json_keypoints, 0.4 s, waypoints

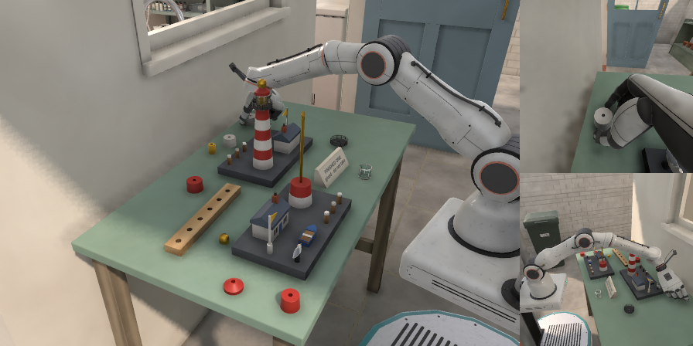R 922 -145 28, 55 0 -84, 0 -100 0, 40, tips 21 24 177, 21 108 179, 9 61 105, -14 57 94, -30 55 84. Base. Camera -68 939 666, 57 -64 -51, -76 -65 -2
{"arm": {"points": [856.2, -145.1, 128.0, 921.6, -115.0, 27.6, 921.7, -174.5, 27.4], "thumb": [21.0, 24.1, 176.7], "index": [21.1, 108.4, 178.5], "middle": [9.1, 61.4, 105.0], "ring": [-13.8, 57.3, 93.8], "little": [-30.4, 55.5, 84.5]}, "base": [0.0, 0.0, 0.000]}

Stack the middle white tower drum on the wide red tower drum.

{"arm": {"points": [856.1, -145.3, 128.3, 921.6, -129.1, 27.8, 921.7, -160.8, 27.7], "thumb": [22.1, 39.5, 175.7], "index": [22.2, 91.6, 176.7], "middle": [9.1, 61.4, 103.0], "ring": [-13.7, 57.3, 90.8], "little": [-29.4, 55.5, 82.5]}, "base": [0.0, -0.1, 0.000]}
